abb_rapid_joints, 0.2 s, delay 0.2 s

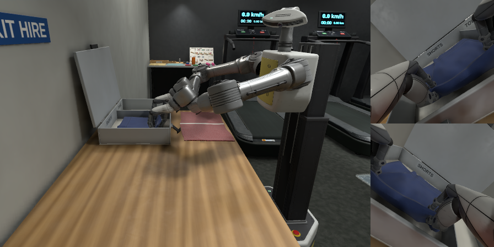R joints 64 46 -78 112 20 -75 91, 690 -97 44, 22 1 -98, 98 0 22, 1, tips 16 37 134, 27 54 136, 2 55 137, -11 50 131. L joints 72 47 -89 112 23 -72 100, 690 91 44, 21 0 -98, -98 0 -21, 2, tips 16 -37 134, 25 -56 136, 2 -55 137, -11 -50 131. Torso joints 637. Base. Camera 604 1211 479, -5 -94 -34, -100 5 2
T_ROB_R: MoveAbsJ [63.5,45.8,-78.2,112.2,20.2,-75.4,91.0], vmax, fine, tool0;
T_ROB_R: g_MoveTo 1.2;
T_ROB_R: Set_thumb [16.3,36.9,134.2];
T_ROB_R: Set_index [26.9,53.9,135.7];
T_ROB_R: Set_middle [1.6,54.7,137.2];
T_ROB_R: Set_ring [-11.4,50.3,131.2];
T_ROB_L: MoveAbsJ [72.5,47.1,-89.4,112.3,23.0,-72.1,99.7], vmax, fine, tool0;
T_ROB_L: g_MoveTo 2.0;
T_ROB_L: Set_thumb [16.3,-37.3,134.3];
T_ROB_L: Set_index [24.9,-56.3,136.4];
T_ROB_L: Set_middle [1.8,-54.6,136.5];
T_ROB_L: Set_ring [-11.3,-50.0,130.8];
Set_torso [636.7];
Set_base [0.0,0.0,0.0];

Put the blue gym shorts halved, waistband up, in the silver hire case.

T_ROB_R: MoveAbsJ [63.4,45.9,-78.1,112.1,20.5,-75.1,90.9], vmax, fine, tool0;
T_ROB_R: g_MoveTo 0.0;
T_ROB_R: Set_thumb [20.3,71.9,118.2];
T_ROB_R: Set_index [18.9,33.3,125.4];
T_ROB_R: Set_middle [5.7,40.7,129.8];
T_ROB_R: Set_ring [-11.0,51.3,130.9];
T_ROB_L: MoveAbsJ [72.6,46.9,-89.4,112.1,23.6,-72.0,99.3], vmax, fine, tool0;
T_ROB_L: g_MoveTo 0.0;
T_ROB_L: Set_thumb [21.0,-72.0,118.5];
T_ROB_L: Set_index [19.8,-34.0,126.2];
T_ROB_L: Set_middle [5.4,-42.2,130.1];
T_ROB_L: Set_ring [-11.1,-51.5,130.9];
